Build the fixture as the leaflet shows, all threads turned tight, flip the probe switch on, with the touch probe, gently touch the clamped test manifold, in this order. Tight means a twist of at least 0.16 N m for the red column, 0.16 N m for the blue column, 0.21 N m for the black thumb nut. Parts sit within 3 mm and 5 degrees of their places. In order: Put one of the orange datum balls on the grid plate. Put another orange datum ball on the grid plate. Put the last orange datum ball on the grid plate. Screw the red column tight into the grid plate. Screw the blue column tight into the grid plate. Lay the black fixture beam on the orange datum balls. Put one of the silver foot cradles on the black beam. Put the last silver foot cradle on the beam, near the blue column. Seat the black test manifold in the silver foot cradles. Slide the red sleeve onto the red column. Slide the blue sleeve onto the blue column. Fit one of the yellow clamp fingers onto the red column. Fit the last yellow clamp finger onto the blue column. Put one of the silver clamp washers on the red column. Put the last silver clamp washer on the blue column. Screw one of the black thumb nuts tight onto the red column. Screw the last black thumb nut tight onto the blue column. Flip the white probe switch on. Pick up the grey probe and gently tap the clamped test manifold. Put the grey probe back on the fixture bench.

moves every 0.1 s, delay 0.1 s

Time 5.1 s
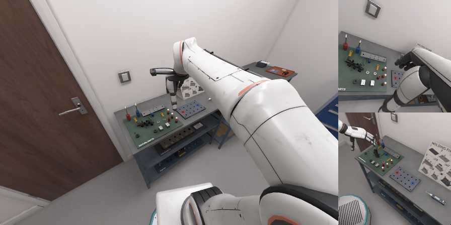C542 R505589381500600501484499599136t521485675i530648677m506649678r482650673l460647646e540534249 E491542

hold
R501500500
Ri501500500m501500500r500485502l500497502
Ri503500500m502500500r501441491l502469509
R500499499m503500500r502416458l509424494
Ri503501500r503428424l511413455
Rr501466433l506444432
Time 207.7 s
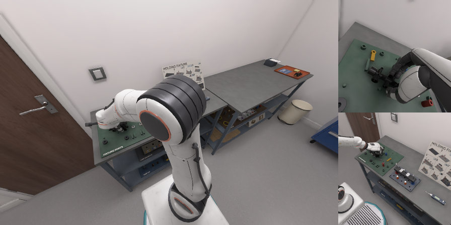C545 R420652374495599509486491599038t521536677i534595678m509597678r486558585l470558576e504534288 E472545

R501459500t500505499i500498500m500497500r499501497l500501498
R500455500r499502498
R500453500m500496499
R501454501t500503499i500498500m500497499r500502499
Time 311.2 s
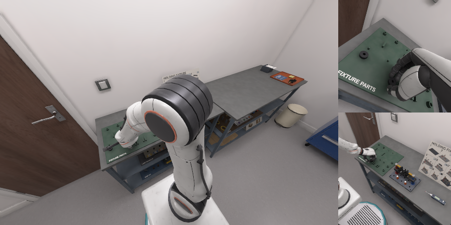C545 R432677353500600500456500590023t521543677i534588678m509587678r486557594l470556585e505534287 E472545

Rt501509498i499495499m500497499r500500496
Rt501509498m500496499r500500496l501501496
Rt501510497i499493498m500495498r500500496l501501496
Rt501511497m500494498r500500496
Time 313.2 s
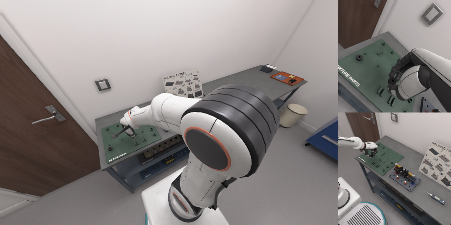C545 R439655359500600501433500574019t522546676i534587678m508586677r485561580l469559572e522531276 E472545

R508496506500492500500
R508496506500492500500
R508496506500492500500
R508497506500492500500
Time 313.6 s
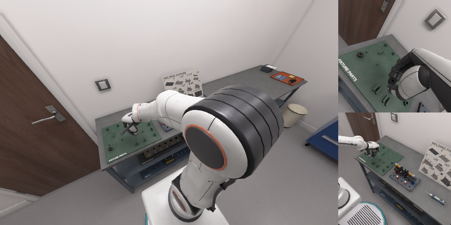C545 R442653362500600501424500566019t522546676i534587678m508586677r485561580l469559572e522531275 E472545

R508497506500492500500
R509496506500490500500
R513495509500486501500
R516494513500482501500
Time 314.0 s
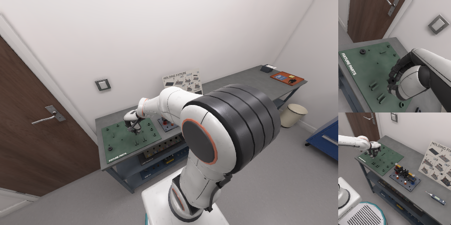C545 R446652365500600501416499554019t522546676i534587678m508586677r485561580l469559572e521531276 E472545

R519493516500480500500
R525492520500476500500
R531490524500472500500
R536488529499472500500
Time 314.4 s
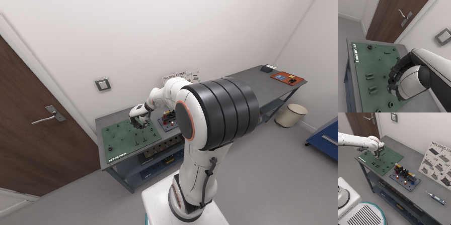C545 R455648373498600502402498522019t522546676i534587678m508586677r485561580l469559572e519532283 E472545

R537488530499474499500
R539488531499477499500
R539489530499480498500
R539488530499484498500
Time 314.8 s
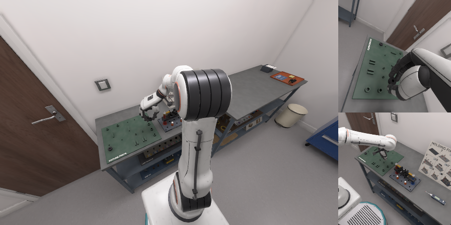C545 R471643385497600502401497485019t522546676i534587678m508586677r485561580l469559572e518535300 E472545

R539488530499488498500
R539488530499490498500
R536491527500490498500
R526500520500493498500
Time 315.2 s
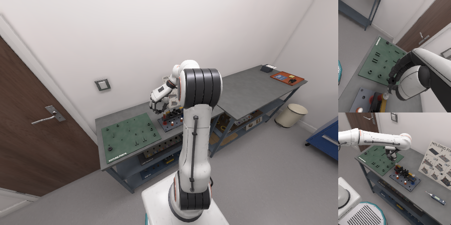C545 R489637400496600502407498464019t522546676i534587678m508586677r485561580l469559572e521542317 E472545

R516507511499496498500
R507507504
hold
R500499499
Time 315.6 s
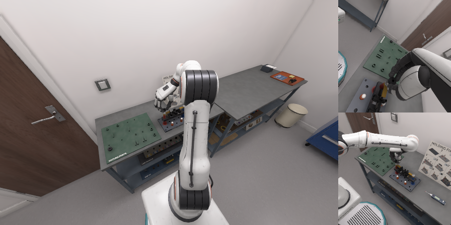C545 R493639403497600501408498461019t522546676i534587678m508586677r485561580l469559572e522545322 E472545

R501499499501500499500t501516495m500494498
R501499499
hold
Rt501511497i499493498m500496498r500501499
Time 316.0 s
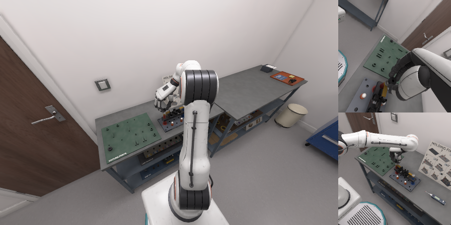C545 R493639403498600502408499461019t521547676i534587678m508586678r485561580l469559572e522545322 E472545

hold
R500499498
R499499497
hold
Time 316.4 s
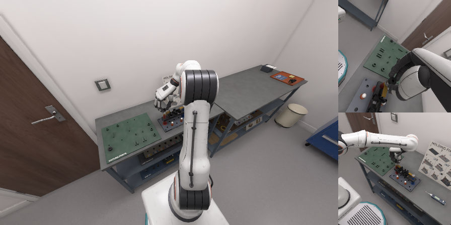C545 R493639403498600502408499461019t521546676i534587678m508586677r485561579l469559572e522544321 E472545

hold
hold
R501501499500499501500
R501503499
R501505499499500501500
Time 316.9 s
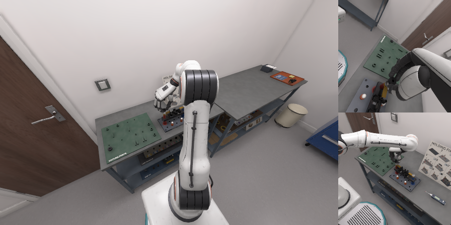C545 R493640403498600502408499460019t521546676i534587678m508586677r485561579l469559572e522545322 E472545

R500504498
R500502499
R500500499
hold
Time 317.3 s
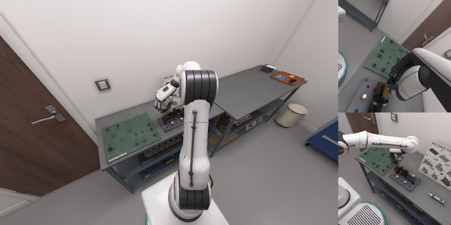C545 R493641403497600501408498460019t521546676i534587678m508586677r485561579l469559572e522545322 E472545

hold
R500501499
R501503499
R501504498
R500503498
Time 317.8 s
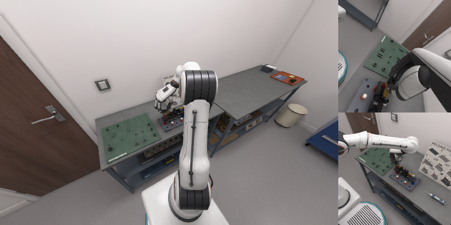C545 R493643403497600501408498460019t521546676i534587678m508586677r485561579l469559572e522545323 E472545

Rt503511498
Rt503512497m500495498
Rt503514496i498492497m500494498
Rt503515495i498491497
Rt503516495i498490497m500493497
R501500499
R501501499
hold
R500501498
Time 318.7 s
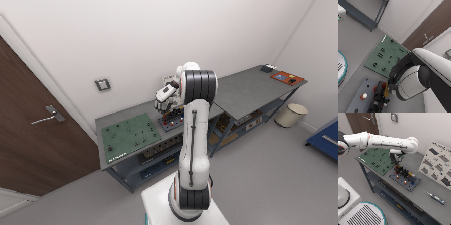C545 R493643403497600501408498460019t521546676i533586678m508586677r485561579l469559572e522546323 E472545

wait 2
R500501498501521500500
R500501498501543500500
R500501497501551500500
R500501497501551500500
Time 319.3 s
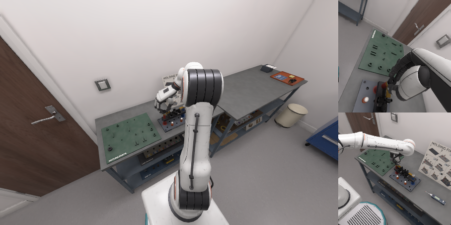C545 R493643403498600501400498490019t521546676i533586678m509586677r485561579l469559572e523541315 E472545

R500501497501546500500
R500501497502541500500t505516496m500494498
R500501497502536499500
R500501498502528499500
